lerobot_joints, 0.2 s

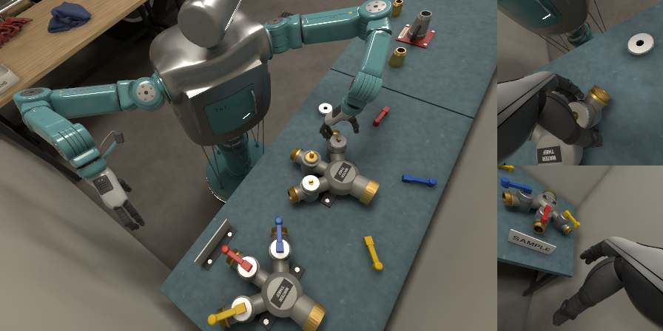R joints 62 110 -29 129 -83 66 -150, 403 -413 241, 0 0 -100, 100 0 0, 96, tips 15 -12 123, 21 106 124, 4 106 125. L joints 119 58 -104 110 111 -84 -82, 451 278 120, 27 30 -91, 61 69 40, 72, tips 17 -4 125, 24 -89 126, 6 -94 125. Torso joints 209. Base. Camera 821 -185 878, -49 14 -86, 47 87 -12
{"right_j1.pos": 62.3, "right_j2.pos": 110.4, "right_j3.pos": -29.4, "right_j4.pos": 128.7, "right_j5.pos": -83.4, "right_j6.pos": 65.7, "right_j7.pos": -150.2, "right_grip.pos": 100, "right_thumb_x.pos": 15.0, "right_thumb_y.pos": -12.0, "right_thumb_z.pos": 123.1, "right_index_x.pos": 21.2, "right_index_y.pos": 105.6, "right_index_z.pos": 124.2, "right_middle_x.pos": 4.1, "right_middle_y.pos": 106.3, "right_middle_z.pos": 125.3, "left_j1.pos": 119.0, "left_j2.pos": 58.0, "left_j3.pos": -104.3, "left_j4.pos": 110.4, "left_j5.pos": 111.0, "left_j6.pos": -84.2, "left_j7.pos": -81.7, "left_grip.pos": 75, "left_thumb_x.pos": 16.5, "left_thumb_y.pos": -4.5, "left_thumb_z.pos": 124.7, "left_index_x.pos": 23.8, "left_index_y.pos": -88.5, "left_index_z.pos": 125.5, "left_middle_x.pos": 5.9, "left_middle_y.pos": -93.7, "left_middle_z.pos": 125.2, "t1.pos": 209.4, "forward.pos": 0.0, "left.pos": 0.0, "turn_left.pos": 0.0}

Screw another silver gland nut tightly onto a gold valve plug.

{"right_j1.pos": 62.1, "right_j2.pos": 110.2, "right_j3.pos": -29.4, "right_j4.pos": 128.5, "right_j5.pos": -83.6, "right_j6.pos": 65.8, "right_j7.pos": -150.2, "right_grip.pos": 100, "right_thumb_x.pos": 15.0, "right_thumb_y.pos": -12.0, "right_thumb_z.pos": 123.1, "right_index_x.pos": 21.2, "right_index_y.pos": 105.6, "right_index_z.pos": 124.3, "right_middle_x.pos": 4.0, "right_middle_y.pos": 106.3, "right_middle_z.pos": 125.3, "left_j1.pos": 118.4, "left_j2.pos": 61.4, "left_j3.pos": -104.5, "left_j4.pos": 105.8, "left_j5.pos": 110.1, "left_j6.pos": -85.3, "left_j7.pos": -80.2, "left_grip.pos": 83, "left_thumb_x.pos": 16.0, "left_thumb_y.pos": -0.8, "left_thumb_z.pos": 124.8, "left_index_x.pos": 23.8, "left_index_y.pos": -93.5, "left_index_z.pos": 125.5, "left_middle_x.pos": 6.7, "left_middle_y.pos": -97.2, "left_middle_z.pos": 124.7, "t1.pos": 209.2, "forward.pos": 0.1, "left.pos": 0.2, "turn_left.pos": 0.0}
